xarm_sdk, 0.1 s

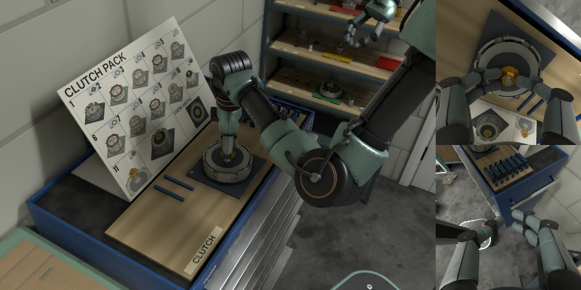R 490 -139 171, 9 70 -71, 99 -13 0, 12, tips 0 -15 145, 12 14 147, -12 14 146. L 413 382 66, 0 0 -100, -77 64 0, 21, tips 0 19 130, 12 -19 131, -12 -18 131. Base. Camera -171 842 757, 60 -44 -67, -59 -81 1
right.set_servo_cartesian([490.1, -138.6, 170.7, 180.0, -44.8, 82.7])
right.set_gripper_position(80)
right.move_thumb(0.0, -15.0, 145.5)
right.move_index(11.5, 14.1, 146.8)
right.move_middle(-11.5, 13.8, 146.2)
left.set_servo_cartesian([412.7, 381.5, 65.9, 179.9, 0.1, -129.7])
left.set_gripper_position(140)
left.move_thumb(0.0, 19.3, 129.6)
left.move_index(11.5, -18.7, 130.6)
left.move_middle(-11.5, -18.4, 130.6)
base.move(0.0, 0.0, 0.0)

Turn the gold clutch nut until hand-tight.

right.set_servo_cartesian([490.1, -138.6, 170.6, 180.0, -44.8, 82.7])
right.move_thumb(0.0, -15.1, 145.5)
right.move_index(11.5, 14.2, 146.8)
left.set_servo_cartesian([413.0, 381.3, 65.9, 180.2, 0.0, -125.7])
left.set_gripper_position(89)
left.move_thumb(0.0, 15.9, 129.6)
left.move_index(11.5, -13.7, 130.6)
left.move_middle(-11.5, -13.4, 130.6)
base.move(0.0, -0.1, 0.0)
